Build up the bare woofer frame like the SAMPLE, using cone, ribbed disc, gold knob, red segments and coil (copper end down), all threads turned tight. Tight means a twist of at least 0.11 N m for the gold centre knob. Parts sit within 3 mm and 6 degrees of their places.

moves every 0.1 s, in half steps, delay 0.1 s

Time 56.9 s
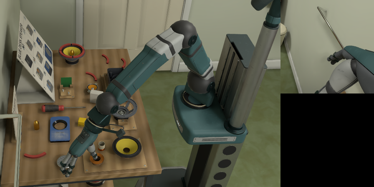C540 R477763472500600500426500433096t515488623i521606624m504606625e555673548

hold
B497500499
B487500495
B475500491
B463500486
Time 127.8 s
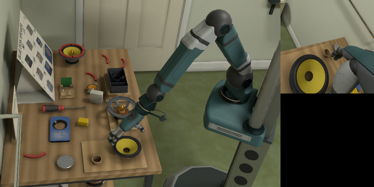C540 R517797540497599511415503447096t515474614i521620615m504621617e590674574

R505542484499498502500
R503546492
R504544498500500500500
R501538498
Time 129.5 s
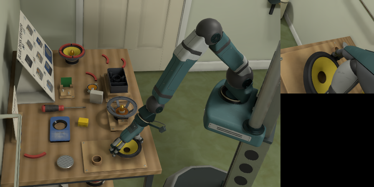C540 R518810537497599510416503446096t515477617i521614619m504614620e582681569

hold
R500498500
hold
R500498500
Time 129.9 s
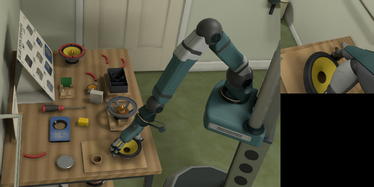C540 R518810537497599510416503446096t516479618i521615620m504612622e582681569

R500498500
R500496500
R500496500
R500496500
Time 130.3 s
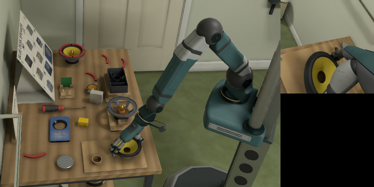C540 R518810537497599510416502446096t516479618i521615620m504612622e583680570

R500494500
R500490500
R502484501
R502478501
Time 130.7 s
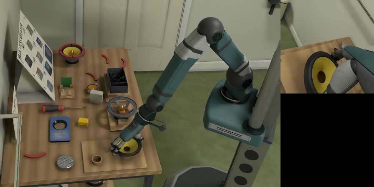C540 R518807537496599510416502446096t516479618i521615620m504612622e584679570

R500470500
R498462499
R500456500
R500450503
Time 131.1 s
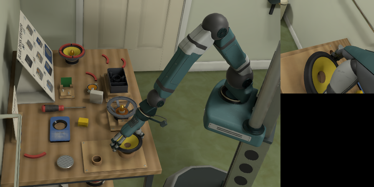C540 R518801537496599510416502446096t516479618i521615620m504612622e587676572

R498444516500504500500t499500500
R496444532500508500500
R493462555500512500500
R490484573501516498500
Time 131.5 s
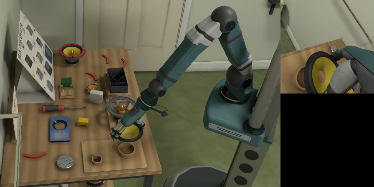C540 R518790541496599510414502449096t516479618i522615620m504612622e595670576

R485498582501518498500
R485500585500518500500
R487500589500520500500
R486500587500520500500
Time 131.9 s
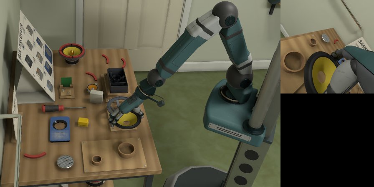C540 R515789558498599510408503461096t515479618i522615620m504612622e596669582

R486500587502518501500
R486500587502518501500
R488500584500518500500
R489500580501518498500
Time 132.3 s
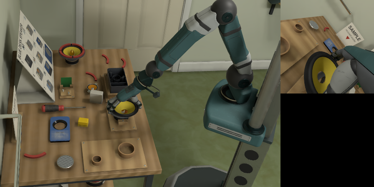C540 R512789578500599510403502476096t515479618i522615620m504612622e596668589

R490500568500516500500
R492500557500512500500
R495506539502508501500
R497510523
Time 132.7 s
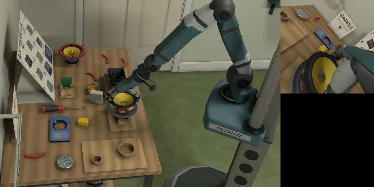C540 R510789589501599510401503485096t515479618i522615620m504612622e595668592

R498508509
hold
hold
hold
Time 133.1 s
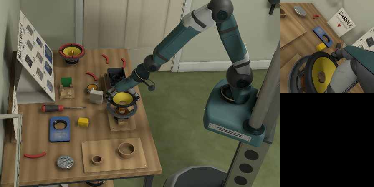C540 R510790590501599511401502486096t515479618i522615620m504612622e594669593

R502502501502498501500
R503506500502496504500
R501510498504496505500
R501516498504496505500
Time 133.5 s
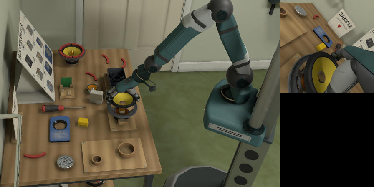C540 R510791590499599512401501484096t515479618i522615620m504612622e594669593

R501520498
R501522498502498501500
R500520500
R500514500
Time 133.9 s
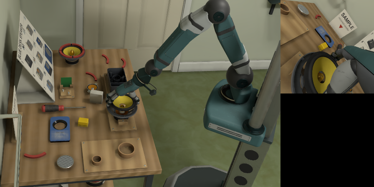C540 R510796590496599513402499482096t515479618i522615620m504612622e591671593

hold
hold
hold
Rt499501501i499498501
Rt499500500i500500501
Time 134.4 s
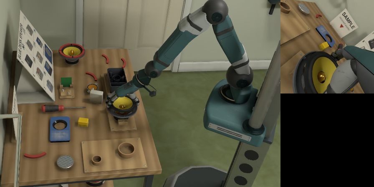C540 R510797590496599513402499482096t515479618i521615620m504612622e590672593

Rt501498499i500502499m500502499
Rt501496497i500503497m500505497
Rt501493495i500507494m500508494
Rt499494496i500509492m500507495
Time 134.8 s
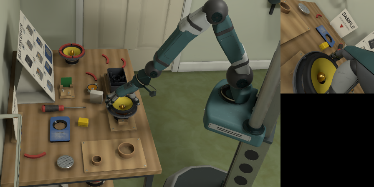C540 R510797590496599513402499482096t516475616i521617619m504615620e590672593

Rt499499499i500504496
Ri500499500
R500490500
R500470500
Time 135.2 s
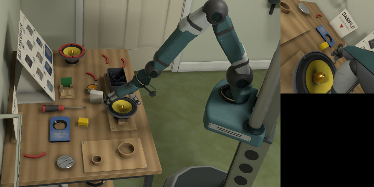C540 R510796590496599513402499482096t515473614i521622614m504621616e590671593

R500458500
R500456500
R500466500
hold
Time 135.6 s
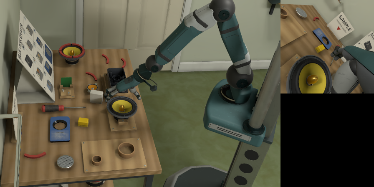C540 R510788590496599513402499482096t515473614i521621614m504621616e595668593

hold
hold
hold
R498474506500502500500t500507505i500488508m500489508
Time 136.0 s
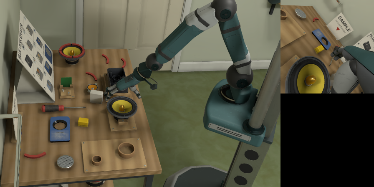C540 R510787590496599513402499482096t515473614i521621614m504621616e597668593

R491452518500504500500t500512507
R476456547502508501500i500487508m500488507
R462474576504510501500t500507504i500486505m500487503
R451490593506512499500t500504502i500487503m500487502
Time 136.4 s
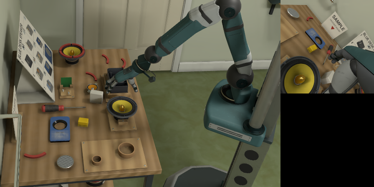C540 R507780597496599514401498486096t515483621i521609623m504609624e600666594

R452498599506512499500i500489502m500490501
R452498602506512502500t500512503i500487501m500487501
R451498603506512502500i500487500m500488500
R450500601507510500500i500489500m500488500
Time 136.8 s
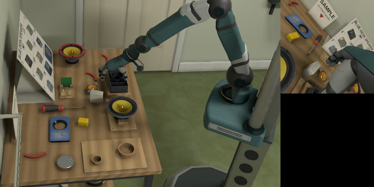C540 R495779620498598519400499496082t515494624i521589626m504591626e591671602

R450502601507508500500t500511501i500490500m500488500
R452500602507508500500t500511500i500488500m500488500
R453500600506508502500t500510500i500489500m500488500
R452506599506508502500t500508500i500489500m500488500
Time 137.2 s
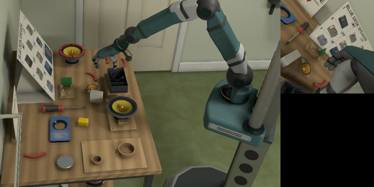C540 R485779638500597522400500501059t515505625i521578626m504579625e585676607

R453518597506506499500t500509500i500494500m500495500
R457538588506504499500t500509500i500496500m500496500
R463560578504504501500t500510500
R473582555504502501500t500511500
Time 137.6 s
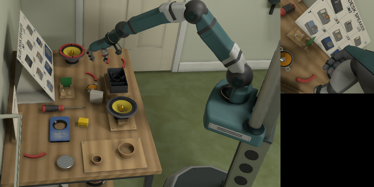C540 R476784658502597526400501506041t515514625i521570626m504570625e576686616

R484594533t501504499i500496499m500497499
R493584515t501512498i500491498m500495499
R499562504t500504499i500498500m500499500
R500532500500500503500t500510498i500497499m500498499
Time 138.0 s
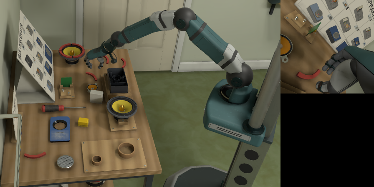C540 R472802664502596527400501507025t516525624i521564624m504566625e567699622

R500510500t500498501i500506501m500503501
Rt500498501
R501500498500500500500
Ri500501500
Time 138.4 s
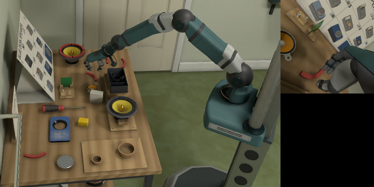C540 R473805664502596527400500507028t515526624i521569625m504569626e566701623

hold
R498512496496504499500t500496500i500504500m500504500
R497532488490510500500t500496500
R497546485489512501500t500496500
R497544490
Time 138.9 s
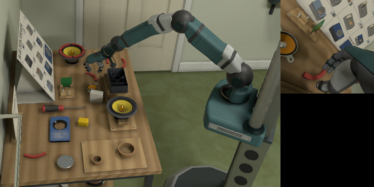C540 R472808663503597524401500510034t515523624i521571625m504572626e565703623

R500534497497502500500
hold
hold
R501502498
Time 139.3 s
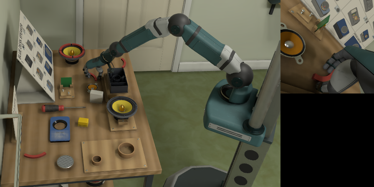C540 R472815661503598521401500513036t515521624i521573625m504573626e563707623

hold
Rt500513500i500489500m500487500
hold
Rt500513500i500488500m500487500
Rt500505500m500494499
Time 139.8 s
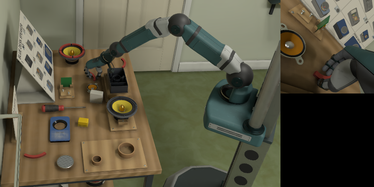C540 R472815661503598521401500513017t515531625i521564626m504562626e563707623

Rt500501500m500499500
Rt500504499i500496499m500498499
Rt501508497i500494498m500497498
Rt501509497i500493498m500495498
R493502500i500495499
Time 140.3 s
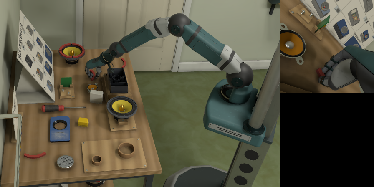C540 R472815661503598521401500513008t516536624i521560625m504558625e563707623

R476502495500498500500t500507498i500495498
R463502489500496500500
R457502487500494500500t500506499i500497499m500498500
R457502487t501506498
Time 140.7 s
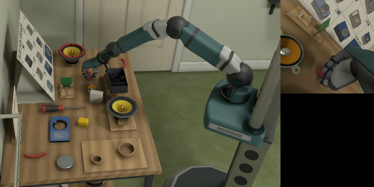C540 R467815660502598521401500512007t515536624i521558625m504557625e561710623

R461502488500496500500i500498499
R472502491t501505498i500498499
R485502493i500499500m500499499
Ri500498500
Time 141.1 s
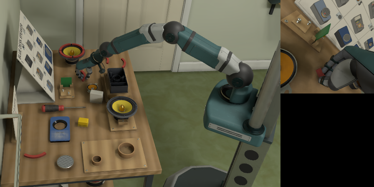C540 R460815658502598521400500509008t516535624i521559625m504557625e558716622

Rt500508498i500497499m500498499
Ri500496499
R500502500t500504499i500498499m500499499
Rt500499500i500500501m501500500
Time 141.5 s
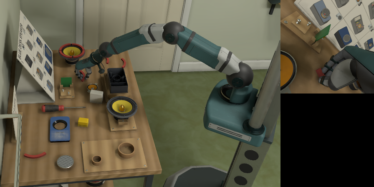C540 R459815658502598521400500509007t515536624i521559625m504557625e558716621

Rt500497500i500502500m500502500
Rt500496500i500505500m500504500
Rt500492500i500510500m499510500
Rt500492500i500512500
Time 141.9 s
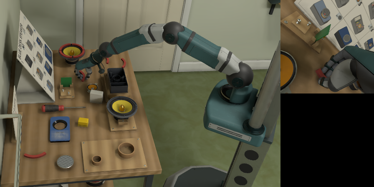C540 R459815658502598521400500509013t515532624i521560624m504560625e558716621

Rt500495500i500511500
Rt500498500i500509500
R500492500t500498500i500507501m500503500
R500474500
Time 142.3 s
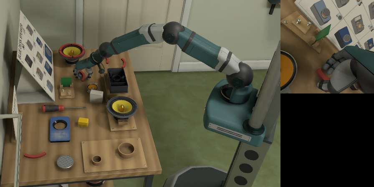C540 R459815658502598521400500509029t515526624i521572624m504568625e558716621

R500454500i500499501
R500440500i500495500
R500442500
R500452500
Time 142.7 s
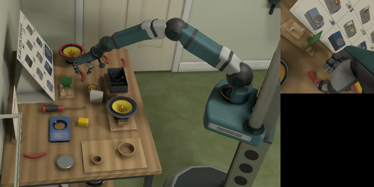C540 R459805658502598521400500509031t515524624i521572625m504570625e560711621

R499468502
Ri500499500
R500498500
hold
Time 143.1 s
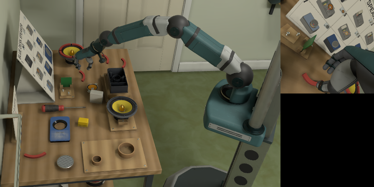C540 R459799658502598521400500509030t515524624i521569625m504570625e561708620

hold
Rt500499501i500502501m500499500
Rt500491502i499511502m501492496
Rt500479502i497523502m501477477
Rt501472500i495529499m502476462
Rt501473497i497524496m500484461
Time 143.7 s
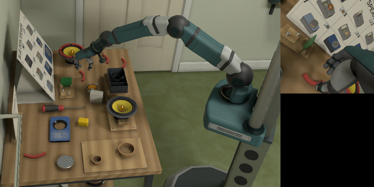C540 R459799658502598521400500509039t515516626i520581628m506560619e561708620

Rt500482497i496515496m500495475
Rm501498489
Rt500496499m501499494
Rm501500495
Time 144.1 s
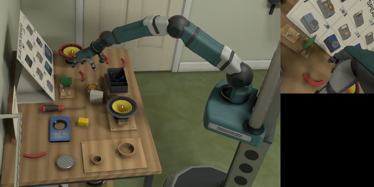C540 R459799658502598521400500509070t515489623i516603625m506544580e561708620

R507502510503498500500t500511501i499488501
R520506530507496500500i500488501
R534508551513496503500t500513501i500488500
R546512568518494503500t500509496i500488489
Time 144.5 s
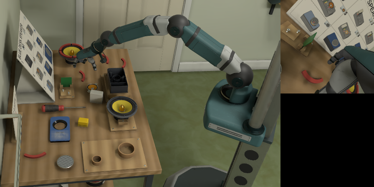C540 R461800660502597523400500508058t515497625i515595625m506544575e562707621

R553516579520492500500t500511490i500487484
R557516584523494500500t501513483i501489484
R557516587523494500500i501491491
R558518585523494500500t501511490i502490497
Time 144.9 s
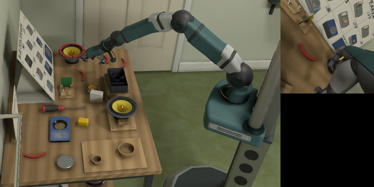C540 R473803679498592539400497502033t516513613i516578609m506544575e568704629

R557518584524494498500t501511496i501494499
R557516584522494497500i501495500
R548514575520496497500t500502500i500497500
R538512559517498498500
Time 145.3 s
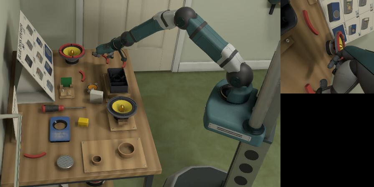C540 R483806695498585552400499498019t517524606i517570607m507544575e571704634

R525508537511498499500t500499500
R512502517t499499500i500499500
Rt500503499i501496499m500500498
R502500501t500501500i500499500m500500499
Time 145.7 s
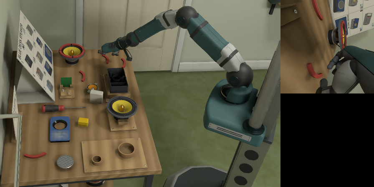C540 R488808704498581559400500496018t517523607i517568608m507544575e572705638

Rt500504499i500497499m500500498
R499514502t500501500i499502500m500500501
R496536505498500499500
R495552506
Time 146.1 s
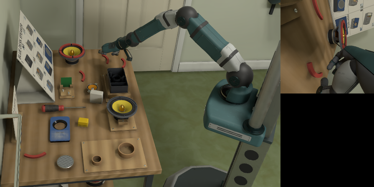C540 R489808704498581559400500497014t517526606i517566607m507544573e572706638

R498550503
R500536500
hold
hold
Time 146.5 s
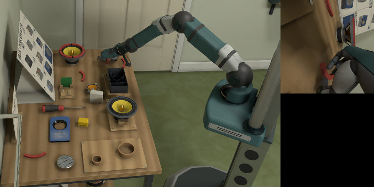C540 R488818705499581559400501497015t517526606i517568607m507544574e569713640

hold
Rt501510500i501491500
Rt500502500i500498500m500500499
Rt501504499i501497499m500500497
Rt501504498i501497498
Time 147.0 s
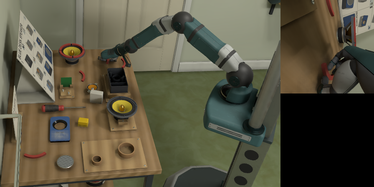C540 R488819705498581559400500497008t517531606i518563607m507544574e569713640

Rm500500497
Rm500500497
Rt500501502i500497502m500500503
hold
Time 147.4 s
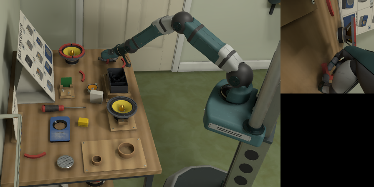C540 R488819705499581559400501497003t518534605i519560606m507544570e569713640

Rt499498501i499501501
Rt500500499i500500499m499500500
Rt500502498i500498498m500500497
Rt501506498i501495498
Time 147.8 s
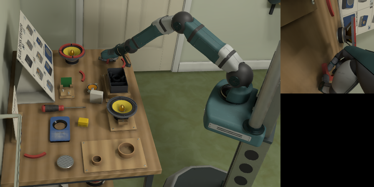C540 R488819704499581559400501497003t518534606i518560607m506544574e569713640

Rt500504499m500500497
Rt500501500i500499500m500500497
Rm500500497
Rm500500497
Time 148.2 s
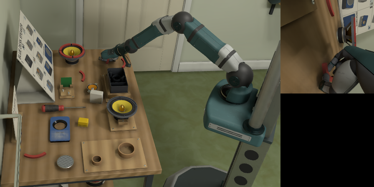C540 R488819704499581559400501497001t518535605i518559607m506544569e569713640

Ri500498500
hold
hold
hold
Rt500502500
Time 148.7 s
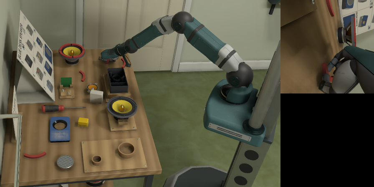C540 R488819704498581559400500497001t518535606i518558607m506544567e569713640

hold
Rm500500501
hold
hold
R500480500
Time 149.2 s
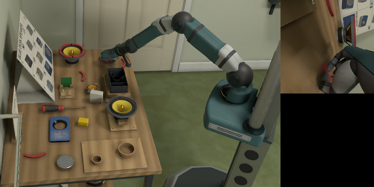C540 R488819704499581559400501497001t518535606i518558607m506544568e569713640

R500456500
R500434500
R501422498
R506414482
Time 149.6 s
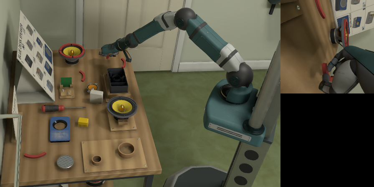C540 R488808704498581559400500497001t518535606i518558608m506544568e571708638

R515412461500496500500
R524440430501492498500
R530476405501488498500
R533496394501486498500
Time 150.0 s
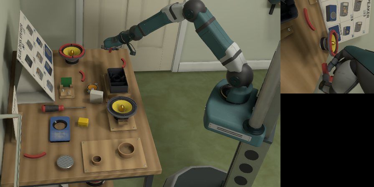C540 R492793693496581559400500492001t518535606i518558608m506544568e577693631

R536500391501486498500
R538500391501484498500t500502499i500497498m500500499
R537502390500484497500i501497498
R535502388500484497500m500500498
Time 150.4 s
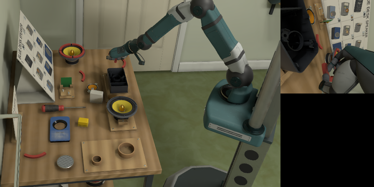C540 R499793670490580560402501481001t518535606i518558607m506544567e582682621

R535502388501482498500t500503499
R535502388501480498500i500497499m500501498
R535502388501480498500
R534502387501478498500m500501498
